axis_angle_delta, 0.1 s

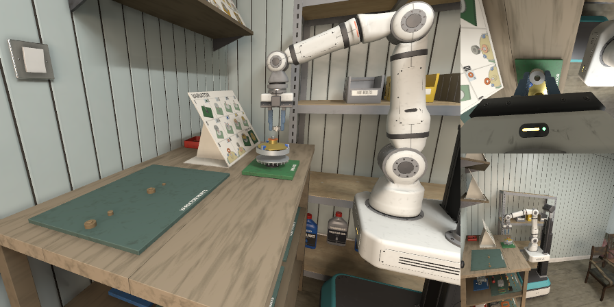R 458 5 974, 0 0 -100, -100 -10 0, 31. Base. Camera 279 888 1117, 37 -89 -26, -93 -38 -2

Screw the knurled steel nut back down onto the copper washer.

position: -0.1 1.6 0.8; rotation: 0.02 0.02 1.00 21.0; gripper: 2.2
base: 0.0 0.0 0.0
